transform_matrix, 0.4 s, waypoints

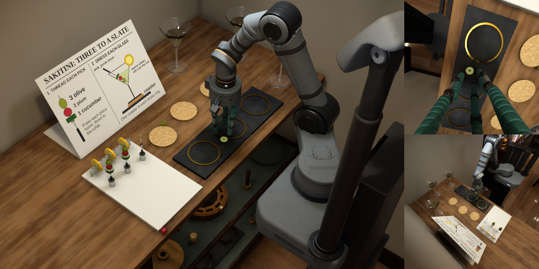R 455 -94 71, -1 0 -100, 52 85 0, 38. Camera -268 945 1369, 42 -54 -73, -78 -62 1
matrix: -0.852 0.524 -0.011 0.455 0.524 0.852 0.003 -0.094 0.011 -0.003 -1.000 0.071; gripper: 0.038

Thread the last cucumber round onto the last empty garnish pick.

matrix: -0.864 0.504 -0.007 0.451 0.504 0.864 -0.001 -0.100 0.005 -0.004 -1.000 0.063
